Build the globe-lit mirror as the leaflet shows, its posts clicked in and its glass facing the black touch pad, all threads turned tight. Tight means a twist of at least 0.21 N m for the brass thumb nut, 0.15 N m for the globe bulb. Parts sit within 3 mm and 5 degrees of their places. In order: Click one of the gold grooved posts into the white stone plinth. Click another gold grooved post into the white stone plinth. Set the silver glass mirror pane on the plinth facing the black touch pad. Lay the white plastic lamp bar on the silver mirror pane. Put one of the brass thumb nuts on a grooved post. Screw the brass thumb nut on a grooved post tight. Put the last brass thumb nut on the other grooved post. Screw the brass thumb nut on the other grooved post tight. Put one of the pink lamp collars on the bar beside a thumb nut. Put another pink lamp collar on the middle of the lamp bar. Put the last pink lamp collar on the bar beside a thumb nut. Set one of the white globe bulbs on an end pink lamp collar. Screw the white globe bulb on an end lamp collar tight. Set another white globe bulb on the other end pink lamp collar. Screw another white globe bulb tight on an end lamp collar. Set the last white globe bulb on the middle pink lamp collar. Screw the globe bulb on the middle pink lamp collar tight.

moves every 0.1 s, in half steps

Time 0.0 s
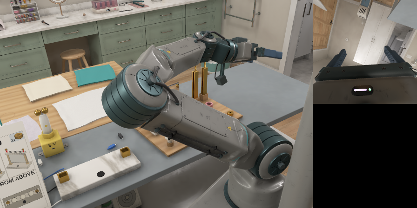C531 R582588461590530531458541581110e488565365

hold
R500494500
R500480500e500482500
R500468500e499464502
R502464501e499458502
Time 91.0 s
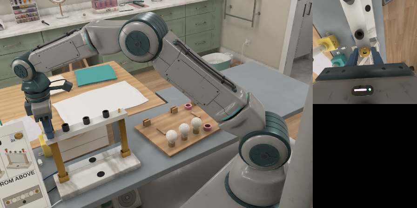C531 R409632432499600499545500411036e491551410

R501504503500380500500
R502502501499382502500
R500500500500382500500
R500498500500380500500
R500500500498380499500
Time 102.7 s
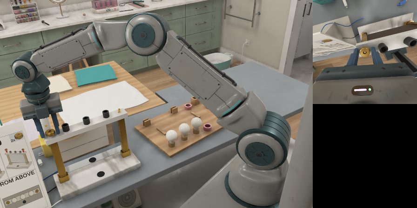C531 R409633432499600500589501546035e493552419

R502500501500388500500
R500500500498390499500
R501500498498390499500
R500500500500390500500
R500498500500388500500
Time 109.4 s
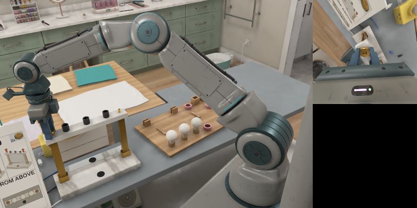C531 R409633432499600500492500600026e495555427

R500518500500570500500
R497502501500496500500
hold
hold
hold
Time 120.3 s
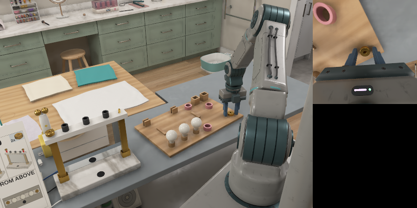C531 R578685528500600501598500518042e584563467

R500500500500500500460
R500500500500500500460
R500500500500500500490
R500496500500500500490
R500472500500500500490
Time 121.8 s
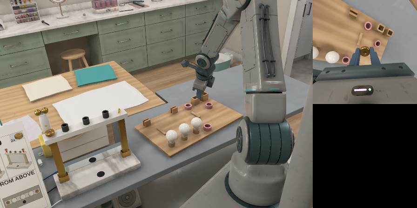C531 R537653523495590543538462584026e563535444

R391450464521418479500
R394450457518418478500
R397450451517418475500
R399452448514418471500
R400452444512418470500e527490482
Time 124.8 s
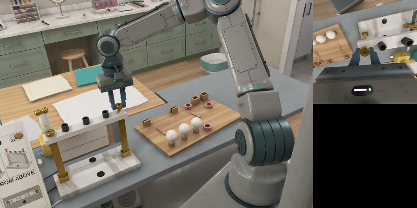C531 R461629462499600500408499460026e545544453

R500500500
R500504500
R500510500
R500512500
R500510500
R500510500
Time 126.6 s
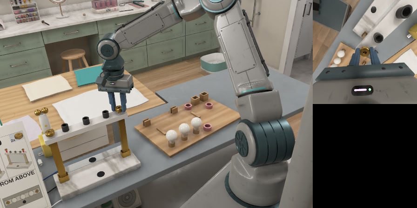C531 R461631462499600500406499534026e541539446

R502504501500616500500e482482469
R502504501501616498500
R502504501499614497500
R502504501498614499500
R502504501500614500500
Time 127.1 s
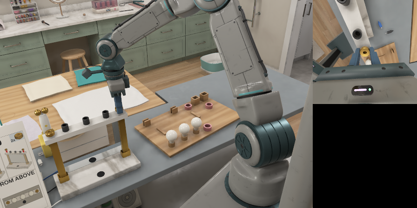C531 R461632462499600500484500599026e536534437

R502504501501616498500
R502504501501616498500
R502504501500614500500e486494480
R502504501500614500500
R502504501500614500500
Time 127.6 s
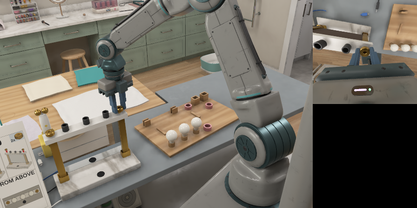C531 R461632462499600500579501562026e532532430

R502504501498610499500
R502504501498584499500
R502504501501556498500
R502504501501540498500
R503504499500538500500
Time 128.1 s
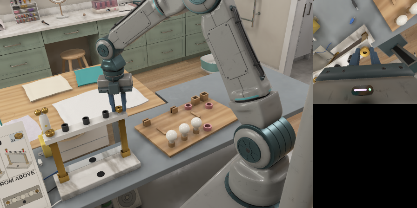C531 R460632462499600500600501496026e529531425

R502504501500538500500
R502504501501542498500
R502504501499568497500
R504504500500598500500
R504504500500612500500e489498486
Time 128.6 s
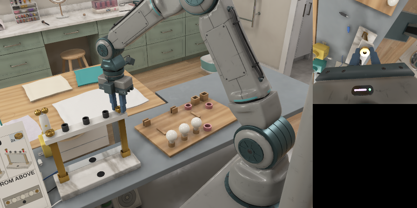C531 R461632462498600500582501442026e527530422

R503504499501606498500
R502504501499566497500
R502504501498524499500
R502504501500504500500
hold
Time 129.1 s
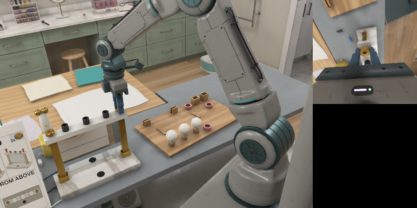C531 R461632462498600500543501410026e525530420

hold
R500500500500500500500
hold
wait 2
R502502501501450498510
R502504501501402498500
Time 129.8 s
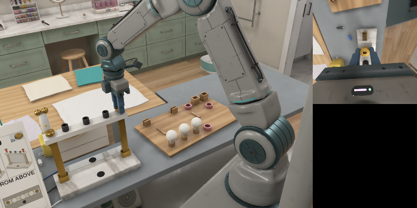C531 R461632462499600500563501422026e525530420

R502504501498382499500
R502504501498382499500
R502504501501382498500
R500500500500382500500
R501498498500382500500e518504527
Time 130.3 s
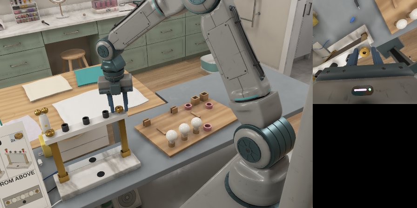C531 R461632462499600500598501519036e529531426

R502498501500382500500
R502500501498382499500
R498500499498382499500
R498498499500382500500
R500498500500382500500
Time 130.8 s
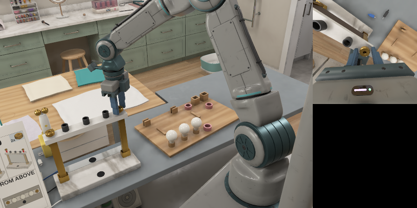C531 R461632462499600501527500596036e533532432

R500500500500384500500e520512532
R499500502500384500500
R502500501500382500500
R500498500500382500500
R498500499500384500500e519520538
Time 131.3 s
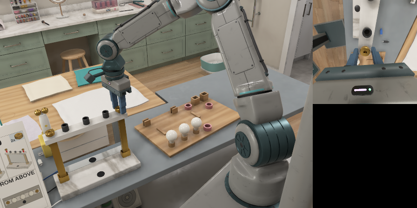C531 R461632462499600501427499569036e538536441

R500500500500384500500
R500500500500382500500
R500500500500382500500
R498500499500382500500e519532543
R500500500500400500486
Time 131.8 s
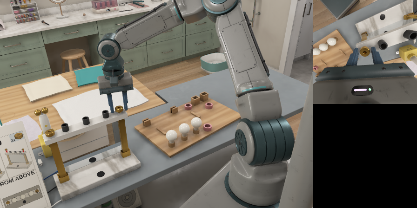C531 R461632462498600500405499468036e543543451

R500500500500482500500
R500500500500568500500
R500500500500612500500
R502502501500622500500e482474460
R502504501500622500500
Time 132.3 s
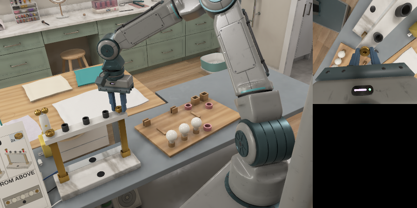C531 R461632462499600500407499537027e541539446

R502506501500620500500
R502506501501620498500
R502506501501620498500
R502506501500622500500e481486471
R502506501500622500500
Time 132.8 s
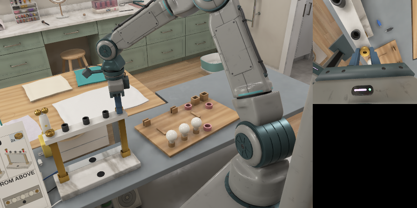C531 R461632462499600501493499600027e536534436

R502506501500620500500
R502504501501620498500
R502504501501620498500
R502504501500620500500
R502504501500620500500e487496480
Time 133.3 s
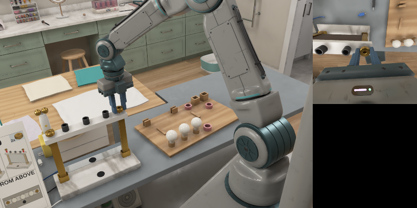C531 R461632462499600500586501550027e531531428

R502504501500622500500
R502504501500622500500
R502504501500620500500
R502504501500620500500
R502504501501620498500
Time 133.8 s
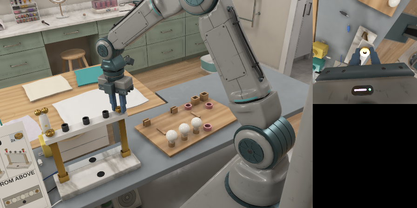C531 R460632462499600500583501444027e527530423

R504504502501620498500
R504504502500620500500e489498486
R504504502500620500500
R504504502500612500500
R503504499501572498500
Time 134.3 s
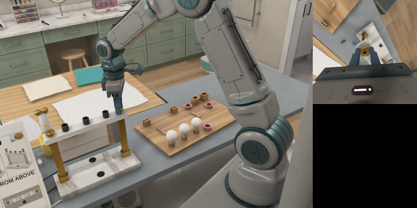C531 R460632462498600500493500400027e523530418

hold
R502504501498504499500
hold
hold
R500500500500500500500
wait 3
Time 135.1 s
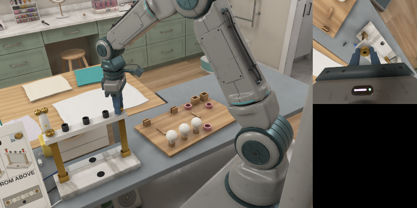C531 R460632462498600500488500401026e523530417

R502502501500450500510
R504502500500400500509
R503502499500382500500
R500500500500382500500
R500500500500380500500
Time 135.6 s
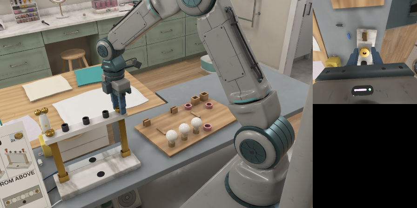C531 R461632462499600500570501429035e525530420

R500500500500380500500
R502500501500382500500e516504526
R500500500500382500500
R500498500500380500500
R500498500501380498500
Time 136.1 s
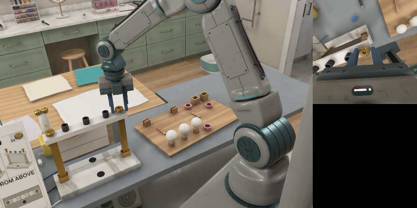C531 R461632462499600500595501532035e529531426

R500500500501382498500
R499500502498382499500
R500500500498382499500e518510531
R500500500500380500500
R500500500500380500500
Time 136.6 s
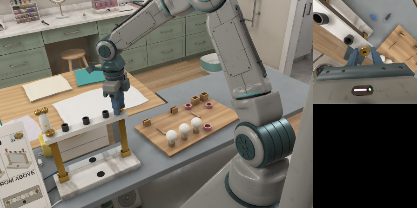C531 R461632462499600501525500597035e533533433

R500498500500382500500
R500498500500382500500
R500500500500382500500e520516537
R500500500500382500500
R499500502500380500500
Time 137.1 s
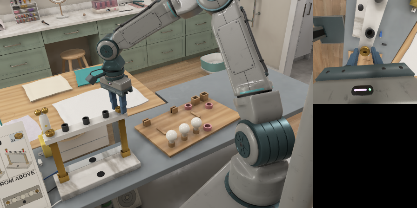C531 R461632462499600501425499567035e539536441

R500500500500380500500
R500500500500382500500e519528543
R500500500501382498500
R500500500500398500487
R500500500500480500500
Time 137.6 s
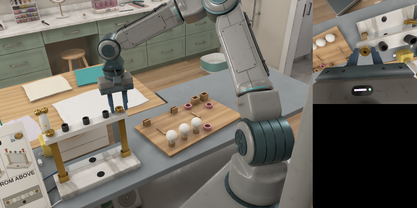C531 R461632462499600500406499465035e543543451

R501500498500568500500
R499500497500612500500
R500502500500620500500e482476464
R501502503500620500500
R502504501500620500500
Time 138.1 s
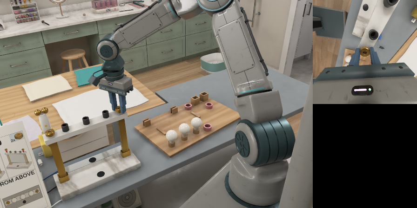C531 R461632462499600500415499552027e539537443

R502504501500620500500
R502504501500620500495
R502504501500622500500
R502504501501622498500e482490473
R502504501501620498500
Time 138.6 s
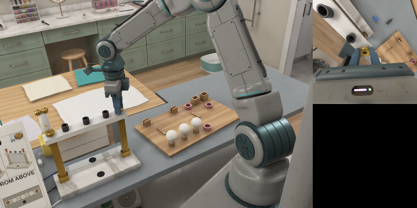C531 R461632462499600501521500598027e534533434

R504504502500614500500
R502504501500588500500
R502504501500558500500
R502504501500542500500
R502504501500540500500
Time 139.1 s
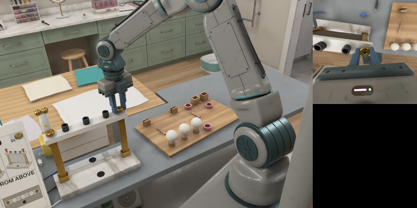C531 R461632462499600500576501565027e531531429

R503504499500540500500
R502504501500544500500
R502504501498572499500
R502504501498602499500
R503504499501618498500e488498483
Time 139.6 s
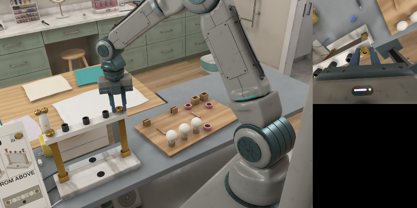C531 R461632462499600500600501502027e528531425

R503504499501620498500
R502504501500620500500
R502504501500620500500
R502504501500620500500
R502504501500620500500
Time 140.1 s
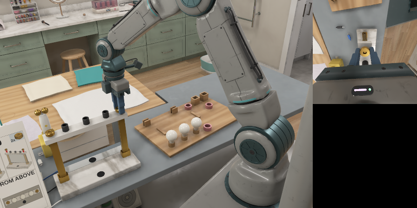C531 R461632462498600500546501411027e525530420

R502504501501622498500
R502504501501614498500
R502504501500570500500
R502504501500526500500
hold
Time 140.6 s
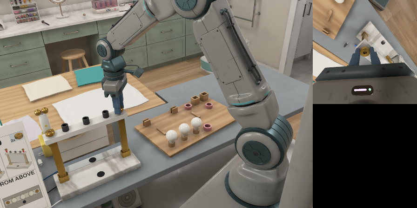C531 R461632462498600500482500402027e522530416

hold
R502504501501450498510
R502504501501400498509e514502522
R502502501500380500500
R502498501498378499500
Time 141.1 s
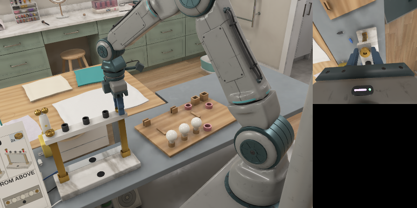C531 R461633463499600500549501413036e524530419

R501498498498380499500
R498500499500380500500
R500500500500380500500
R502500501500380500500
R500500500498380499500
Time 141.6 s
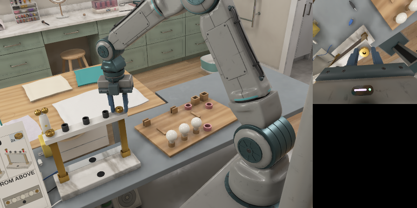C531 R461632462499600500600501505036e528530424

R500498500498380499500e517506529
R500498500500380500500
R502500501500380500500
R500500500500380500500
R498500499498382499500
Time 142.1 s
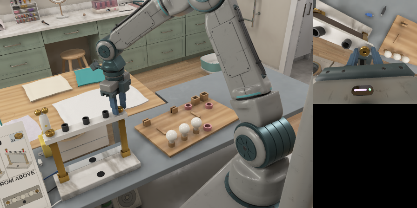C531 R461632462499600501539500592036e532532431

R500500500498382499500e519512534
R500500500500380500500
R500498500500380500500
R500500500500380500500
R499500502500380500500
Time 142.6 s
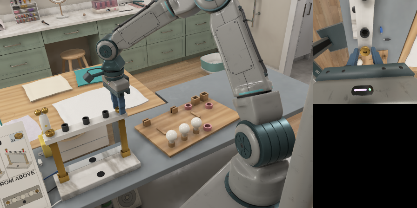C531 R461632462499600501444499583036e537535439

R500500500500380500500e521522539
R500498500500380500500
R500500500500380500500
R500500500500382500500
R500500500500398500487
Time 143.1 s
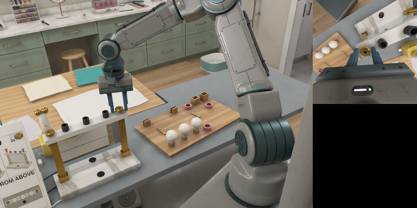C531 R461632462499600501403499477036e542541449

R500500500500480500500
R500500500500568500500e489486481
R501502498500612500500
R502502501500620500500
R502504501500622500495
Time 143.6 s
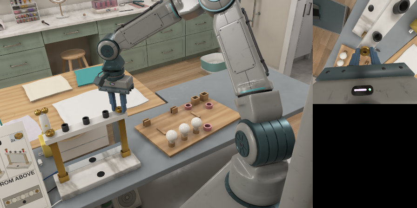C531 R461632462499600500410499544027e540538445

R500506500500622500500
R502506501500620500500
R502506501500620500500e481488471
R502506501501620498500
R502506501501620498500
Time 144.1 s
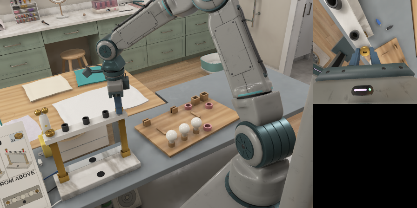C531 R461632462499600501500499600027e535534435

R502506501500622500500
R502506501500622500500
R502506501500620500500
R502506501500620500500e485496481
R502506501500620500500
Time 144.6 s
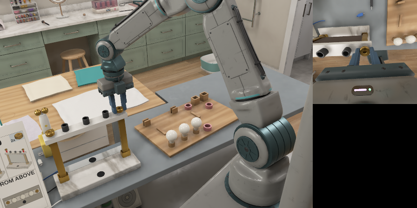C531 R461632462499600500585501553027e530531428

R502506501500620500500
R502506501500622500500
R502504501498622499500
R504504502498620499500
R504504502501620498500
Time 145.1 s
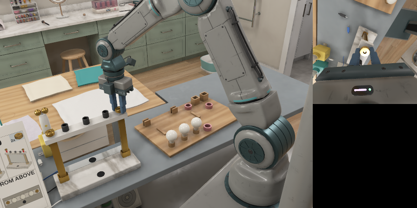C531 R460632462498600500579501438027e526530422

R504504502501620498500
R504504502501620498500e487500485
R504504502500620500500
R504504502500612500500
R504504502501572498500
